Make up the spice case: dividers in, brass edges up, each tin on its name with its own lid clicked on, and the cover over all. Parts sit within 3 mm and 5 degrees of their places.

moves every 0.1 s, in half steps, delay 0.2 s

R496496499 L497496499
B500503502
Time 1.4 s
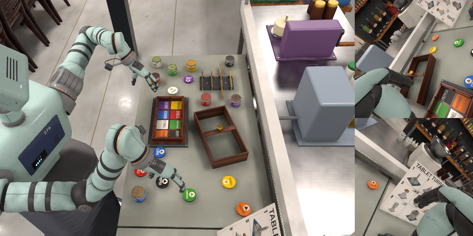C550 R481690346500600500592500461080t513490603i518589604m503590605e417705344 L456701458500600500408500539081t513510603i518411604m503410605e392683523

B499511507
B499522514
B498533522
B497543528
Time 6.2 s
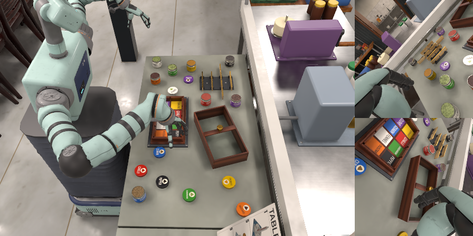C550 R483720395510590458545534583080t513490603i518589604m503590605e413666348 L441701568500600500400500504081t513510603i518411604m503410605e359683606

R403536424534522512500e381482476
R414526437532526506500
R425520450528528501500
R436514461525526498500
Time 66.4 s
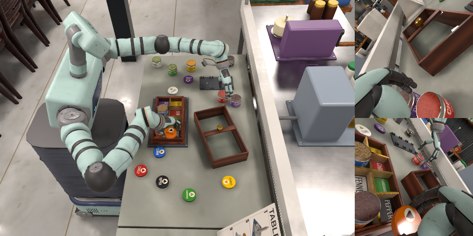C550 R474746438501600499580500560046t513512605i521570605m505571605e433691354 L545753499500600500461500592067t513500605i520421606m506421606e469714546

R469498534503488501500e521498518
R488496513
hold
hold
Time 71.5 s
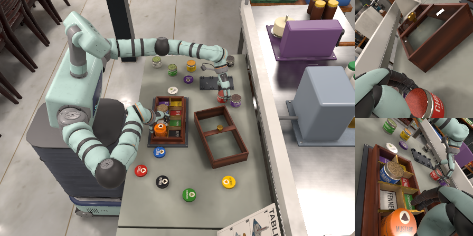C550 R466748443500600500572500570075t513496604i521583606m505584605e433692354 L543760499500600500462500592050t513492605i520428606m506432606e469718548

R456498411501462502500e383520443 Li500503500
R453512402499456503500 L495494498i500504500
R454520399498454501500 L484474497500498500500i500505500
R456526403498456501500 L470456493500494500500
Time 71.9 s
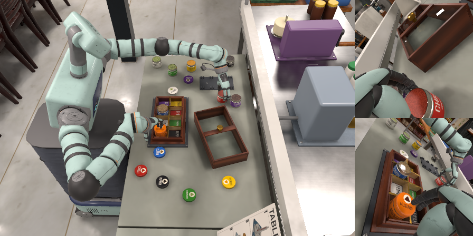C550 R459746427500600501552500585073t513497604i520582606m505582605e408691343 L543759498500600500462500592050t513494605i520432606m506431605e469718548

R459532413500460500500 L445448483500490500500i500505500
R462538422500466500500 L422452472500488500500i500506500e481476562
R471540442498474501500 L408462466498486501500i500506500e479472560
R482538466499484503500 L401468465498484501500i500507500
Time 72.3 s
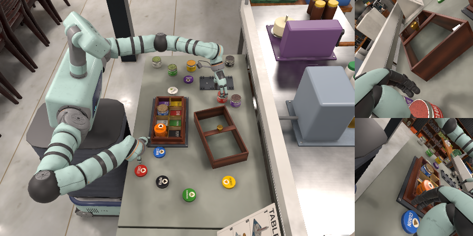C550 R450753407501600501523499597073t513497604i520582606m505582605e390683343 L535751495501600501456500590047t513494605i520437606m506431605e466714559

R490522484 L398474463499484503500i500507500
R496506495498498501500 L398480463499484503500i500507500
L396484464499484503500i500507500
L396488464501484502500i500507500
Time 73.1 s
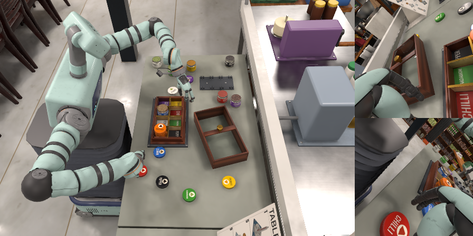C550 R447759400500600500513500599073t513497604i520582606m505582605e390683343 L492744478501600500436500577039t513493605i520453606m506431605e461703568

L479514495t500495500i500502500m500504500
Lt500496500m500504501
L498498501498500501500t499498501m500503501
hold
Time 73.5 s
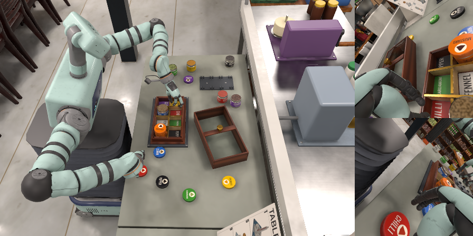C550 R447759400500600500513500599073t513497604i520582606m505582605e390683343 L484747475500600501433500574020t513481604i519460604m505437604e462703567

Lt500494500m500505500
Lt500493500m500504500
Lt500494500m500504500
L499498503t500494500m500505500
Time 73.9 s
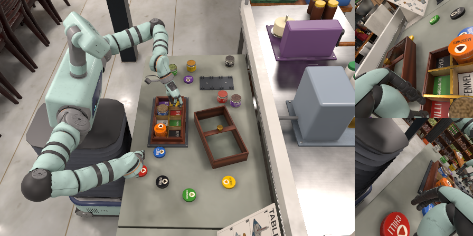C550 R447759400500600500513500599073t513497604i520582606m505582605e390683343 L484747475500600500433500574015t513477605i520458605m505441605e462704567

L501498504t500494500
Lt500494500m500505500
Lt500494500m500505500
Lt500494500m500505500
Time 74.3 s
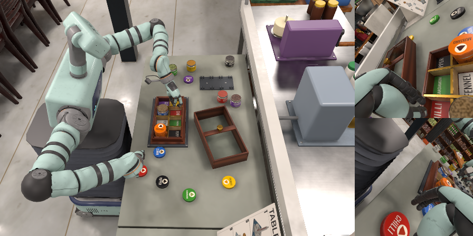C550 R447759400500600500513500599073t513497604i520582606m505582605e390683343 L484748475500600500433500574005t513470605i520458605m505446605e462704567

Lm500505500
R497498499 L497498499m500505500 B500501500
R498498494 L496498495m500505500 B500503500
R497496492 L495498491m500505500 B501505500
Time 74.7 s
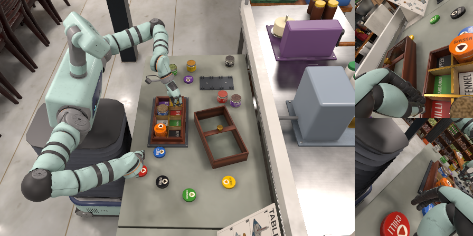C550 R447759400500600500513500599073t513497604i520582606m505582605e390683343 L484748475500600500433500574000t513465605i520457606m505452605e462704567

R496496489 L494498489t501487495i499506498m500504498 B502508500
R496496482 L494498483t501486494i498507497m500504497 B502510500
R495496479 L495496479t500494498i499503499m500500499 B502512500
R491496475 L491496475t500498499i499502499 B502513500
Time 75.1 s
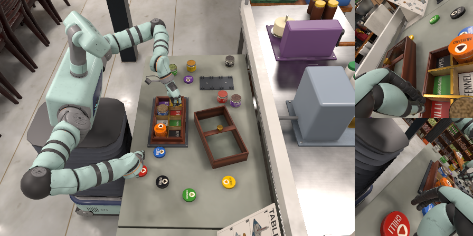C550 R447759400500600500513499599073t513497604i520582606m505582605e389682346 L484748475500600500433500574000t513463605i520458606m505457605e465704567

R491496475 L491496475t501497499 B502514500
R493496473 L491496475i499503499 B502514500
R493498475 L493496475 B502514500
R494498477 L493498475 B502513500
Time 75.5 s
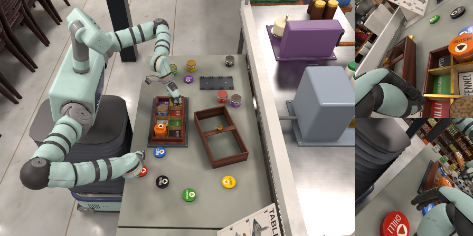C550 R447759400501600501513499599073t513497604i520582606m505582605e387680353 L484748475500600500433500574000t512463604i520457605m505456605e468704567

R493496481 L493498481 B502512500
R494496483 L495496485 B501510500
R495498487 L494496487 B501507500
R495498491 L495496491 B501505500
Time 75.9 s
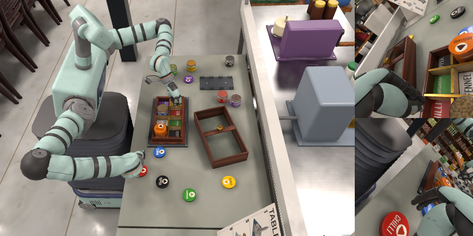C550 R447759400500600500513499599073t513497604i520582606m505582605e386679359 L484748476500600500432500574000t512463604i520457606m505456605e471704568

hold
hold
R498496501
hold
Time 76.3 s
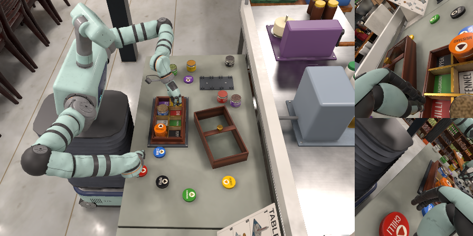C550 R447759400500600500513500599073t513497604i520582606m505582605e386679361 L484748476500600500433500574000t512463604i520457606m505456605e471704568

hold
Lt500496499i500503499
hold
hold
L513480508500502500500t501499499i499500500m500498500
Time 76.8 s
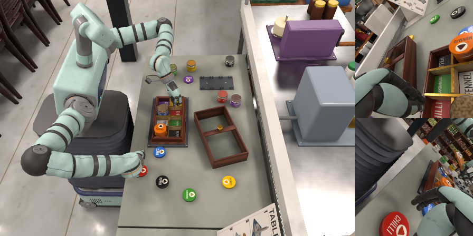C550 R447759400500600500513500599073t513497604i520582606m505582605e386679361 L484748476500600500433500574000t512463604i521458606m505456605e471704568

L536466517t500513502i501488502m500486502
L567468528500506500500t501527502i501471502m501474502
L593478537500508500500t500534500i500469500m500472500
L611490544499508498500t500528498i500475498m500479499
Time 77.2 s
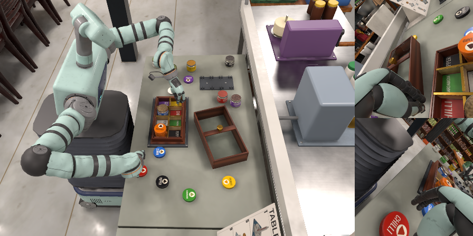C550 R447759400500600500513500599073t513497604i520582606m505582605e386679361 L493743479500600500435500576015t513473606i522447608m506444607e470702571

L616500546499510498500i498486498m499487499
L616508548499510498500m500494499
L616516546499510498500i499497499
L611522544501508497500t500501500
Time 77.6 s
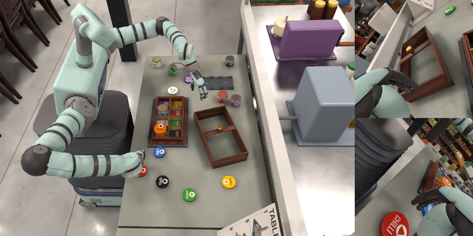C550 R447759400500600500513500599073t513497604i520582606m505582605e385679361 L518743489499600500440500580066t513500604i520422606m505422606e470707572

L599528542501508497500
L572534530
L543536519501502497500
L518522511501502497500
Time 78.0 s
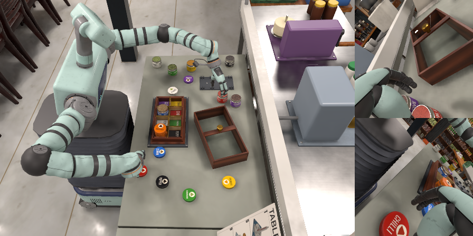C550 R447759400500600500513500599073t513497604i520582606m505582605e385679361 L540749497499600500445500584067t513501604i520421605m506421605e472713564

hold
hold
hold
hold
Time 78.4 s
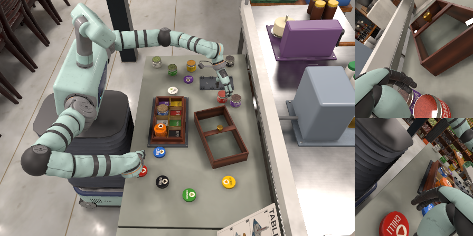C550 R447759400500600500513500599073t513497604i520582606m505582605e385679361 L542752498500600500446500584067t513501604i520421605m506421605e473714562

hold
hold
hold
L496494501
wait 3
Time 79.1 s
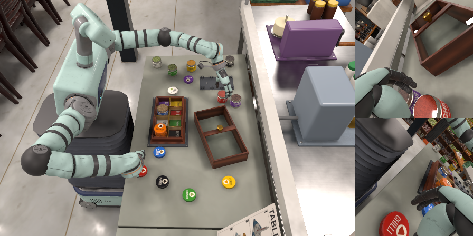C550 R447759400500600500513500599073t513497604i520582606m505582605e385679361 L542752498500600500446500584067t513501604i520421605m506421605e473714562

L501512502t500494500i500506500m500505500
L501528504
L501532504i500506500m500505500
L499526503t500495500i500506500m500505500
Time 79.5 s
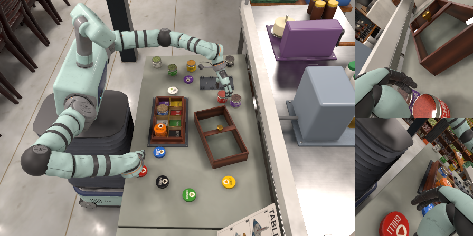C550 R447759400500600500513500599073t513497604i520582606m505582605e385679361 L543755498500600500446500584060t513497604i520425605m506424605e473716561

L497514503t500495500i500506500m500505500
Lt500495500i500506500m500505500
Lt500495500i500505500m500505500
Lt500501500i500500501m500505500
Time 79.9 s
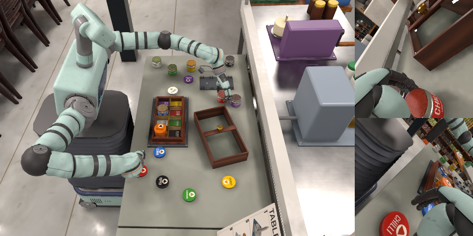C550 R447759400500600500513500599073t513497604i520582606m505582605e385679361 L543760498500600500446500584049t513492604i520431605m506430605e472718561

Lt500494500i500503500m500502500
Lt501479497i499510499m499508498
Lt503465492i498516497m499514496
Lt503463489i498518496m499517495
Lt503462489i498520496m500519495
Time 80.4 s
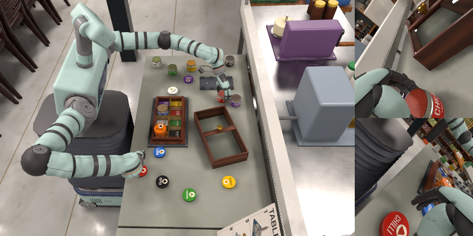C550 R447759400500600500513500599073t513497604i520582606m505582605e385679361 L543760498500600500446500584046t513490604i520433606m505432605e472718561

L496494499
L486476496498498501500
L472454493
L445446483499496498500
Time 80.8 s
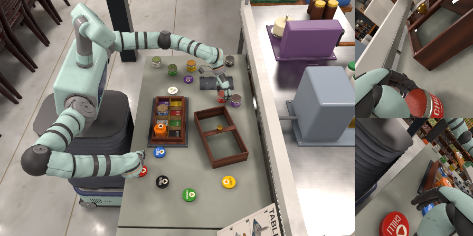C550 R447759400500600500513500599073t513497604i520582606m505582605e385679361 L542758498500600500446500584044t512490605i520434605m505433605e472718562

L421450473499494498500
L408458466500492500500
L403466464499492503500
L400474463499492503500
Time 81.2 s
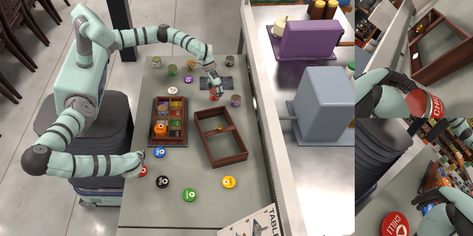C550 R447759400500600500513500599073t513497604i520582606m505582605e385679361 L527748492502600500442501581044t512490605i520434605m505433605e471712570

L398478463499492503500e498468507
L396482464501492502500
L396488462501492502500
L400496463499492503500
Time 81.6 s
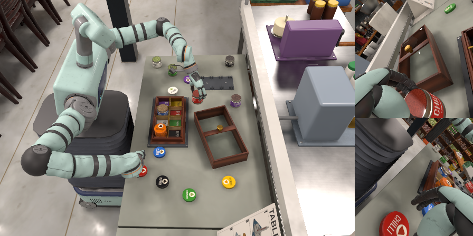C550 R447759400500600500513500599073t513497604i520582606m505582605e385679361 L505744483501600500437501577044t512490605i520434605m505433605e470705573

L408504466499494503500
L432516475501496502500
L457522485
L479514495
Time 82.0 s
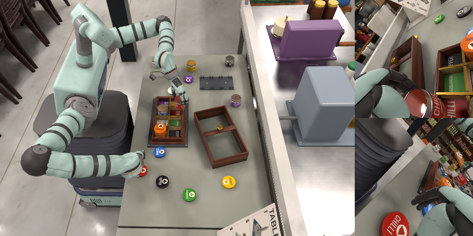C550 R447759400500600500513500599073t513497604i520582606m505582605e385679361 L487745476501600500433501574044t512490605i520434605m505433605e471702568

L494502500
hold
hold
L496498501500498500500t505462488
L494504500
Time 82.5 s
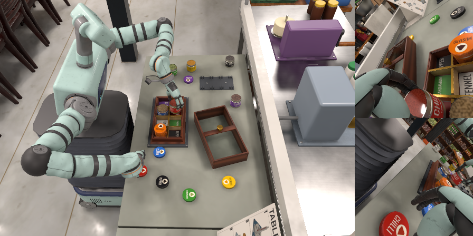C550 R447759400500600500513500599073t513497604i520582606m505582605e385679361 L484748475500600500433500574044t512490605i520434605m505433605e472703567

L496512501
L496518501
L498524501
L499528503
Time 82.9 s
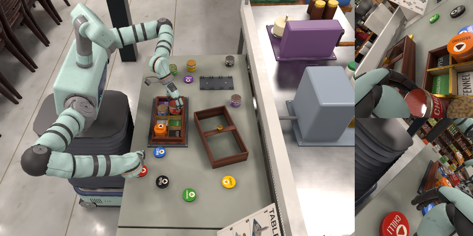C550 R447759400500600500513500599073t513497604i520582606m505582605e385679361 L484750475500600500432500573044t513490605i520434605m505433605e472705567

L499524503
L499516503
hold
hold
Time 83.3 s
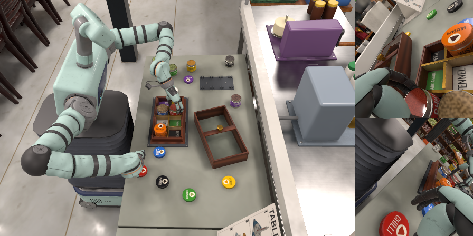C550 R447759400500600500513500599073t513497604i520582606m505582605e385679361 L484756475500600500432500573044t513489605i520433605m505433605e472709567

hold
hold
hold
R496512501t500507500i500496499m500495500 Lt501480497i499510499m500510498
R494528502 Lt499500500i500501500m500501500
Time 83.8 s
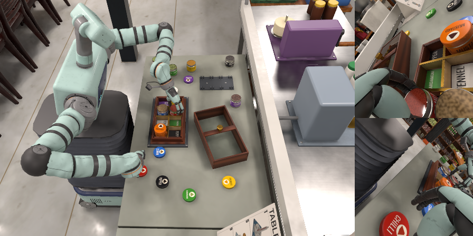C550 R447759400500600500513500599073t513497604i520582606m505582605e385679361 L484757475500600500432500573044t513489605i520433606m505433605e472709567

R497532503i500496500m500495500 L498496501t500501500i500499500m500499500
R499528503t499506500i500494500m500495500 Lt500501500i500498500m500498500
R498514501t499506500i500493500m500495500 Lt501501500i500498500m500498500
Rt500506500i500495500m500495500 L497494503t500502500i500497500m500497500
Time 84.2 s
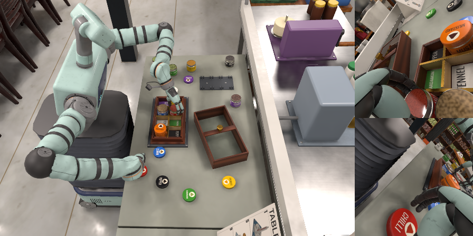C550 R447766400500600500513500599060t513504604i520577605m505576605e389681359 L484756475500600500432500573049t513492605i520432606m505431605e472709567

Rt500505500i500494500m500495500 L497476503t500508499i500492500m500492500
Rt500501500i500498500m500495500 L498458505t500510500i500489500m500489500
Ri500499500m501500500 L501454516t500507500i500493500m500492500
Rt501515499i499494500m500495499 L507456533t500502500m500497500
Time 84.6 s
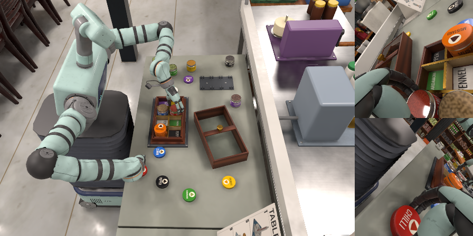C550 R447767400500600500513500599050t513508604i520571605m505571605e389682359 L484752475500600500432500573063t513499604i520424606m505424606e472706567

R499498503t502529495i499487499m500489498 L517462566
Rt503538490i498481498m499483496 L523470596
Rm500482496 L527478613
R499492504t503537488i498479496m500481495 L530486623
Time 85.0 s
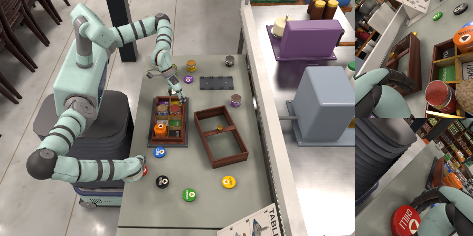C550 R447767400500600500513499599047t513511604i520571605m505571605e389682359 L487744488500600500432501573068t513501604i520421606m505420606e466701581

R502472512500502500500 L533492624
R509450525500506500500 L533496624
R525440553500514500500 L531500625
R538440580500522500500 L531504627
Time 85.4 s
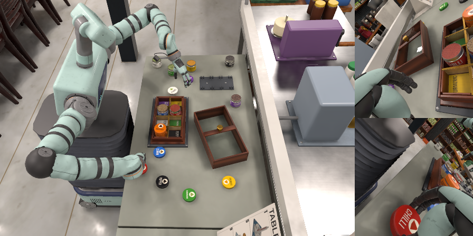C550 R448762403500600500515500599046t512511605i520570605m505570605e387680360 L494743515500600500432501574068t513501604i520421606m505420606e451700601

R547446598500526500500 L533508624
R552452607500528500500 L532512622
R556456612502530499500 L530518617
R555460614503530497500 L526526605
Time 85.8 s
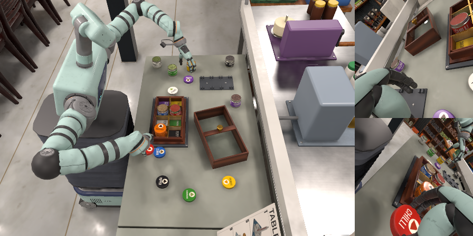C550 R458750423499600499533501594046t512511605i520570605m505570605e397685358 L501745543500600499432501573068t513501604i520421606m505420606e435698613

R555464614501530497500e636556518 L519532578
R555468614501530497500e644540543 L511534549
R555474616501530497500 L504520524
R555480616501530497500 L500506506
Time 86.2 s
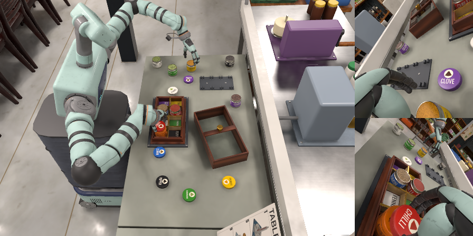C550 R470743448499600499554501584046t512511605i520570605m505570605e426696362 L506752560500600500432500573068t513501604i520421606m505420606e429699616

R550490607501530497500
R543504593501526497500
R529522564501516497500
R514534535501510497500
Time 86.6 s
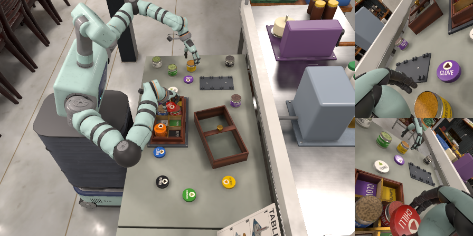C550 R482741471499600499571501571046t512511605i520570605m505570605e451699381 L506753561500600500432500573068t513501604i520421606m505420606e429700616

R505524513
hold
L497496499
hold
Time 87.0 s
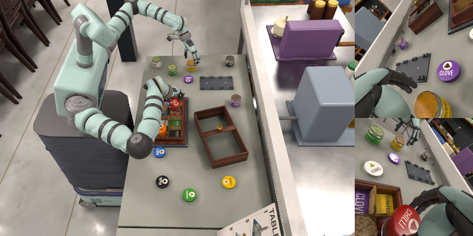C550 R484746476500600500574500568046t512511605i520570605m505570605e455702386 L506753561500600500432500573068t513501604i520421606m505420606e429700616

hold
hold
R499498496 L499496496
hold
Rt505537488
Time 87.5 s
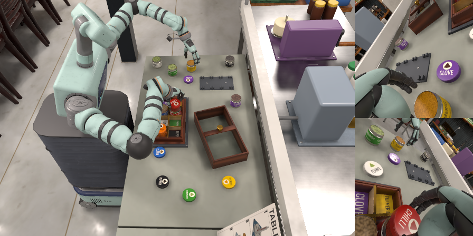C550 R484746476500600500574500568046t512511605i520570605m505570605e455703386 L506753561500600500432500573068t513501604i520421606m505420606e429700616

hold
hold
R498508494502500499500
R499518492
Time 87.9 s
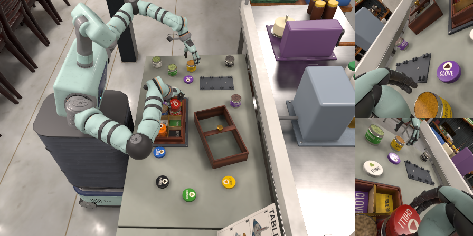C550 R484746476500600500574500568046t514511605i520570605m505570605e455703386 L506753561500600500432500573068t513501604i520421606m505420606e429700616

R500520494
R499518496
R497514499
R498512501
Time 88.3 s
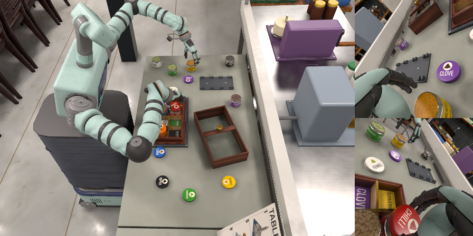C550 R484751475500600501574500568046t514511605i520570605m505570605e454706385 L506753561500600500432500573068t513501604i520421606m505420606e429700616

R497514499
R497516499
R497518499
R497522499
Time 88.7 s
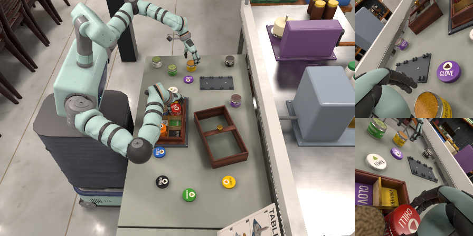C550 R484754475500600501574499568046t514511605i520570605m505569605e455708385 L506753561500600500432500573068t513501604i520421606m505420606e429700616

R497522497
R497518497 L501498497
R497506499
R497496499
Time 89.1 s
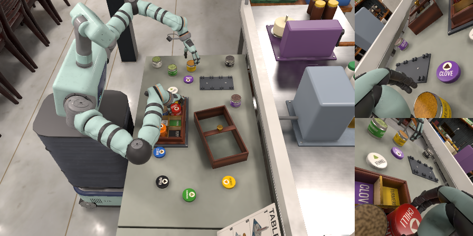C550 R484755475501600501574499568046t513510605i520570605m505569604e454709385 L506753561500600500432500573068t513501604i520421606m505420606e429700616

R497488497
R495480498
R496480499t502538488i498481497m500483496
hold
